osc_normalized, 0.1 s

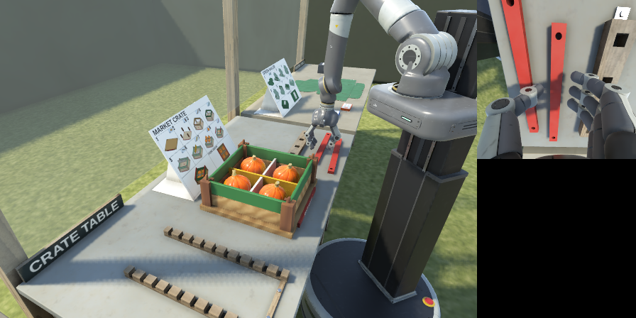R 114 -361 52, 1 -1 -100, 72 -69 1, 48, tips 0 -37 176, 30 34 178, 0 35 178, -30 34 178. Base. Camera 833 663 677, -25 -83 -51, -95 30 -2

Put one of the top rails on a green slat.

[0.005, 0.004, -0.033, 0.010, -0.009, 0.000, 0.41, 0.000, 0.019, -0.001, 0.000, -0.022, -0.001, 0.000, -0.021, 0.001, 0.000, -0.022, -0.001, 0.000, 0.000, 0.000]
